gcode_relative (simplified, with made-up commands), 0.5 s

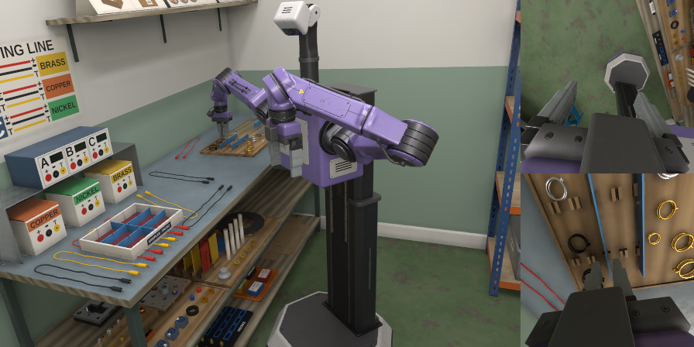R 48 -827 74, 0 0 -100, -64 77 0, 20. L 318 281 302, 0 0 -100, 0 -100 0, 94. Base. Camera 840 1213 714, -40 -84 -37, -88 46 -8

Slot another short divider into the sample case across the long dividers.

T1 G91 G1 X-31.5 Y-27.0 Z-23.1 A0.0 B0.0 C0.0 S24.3
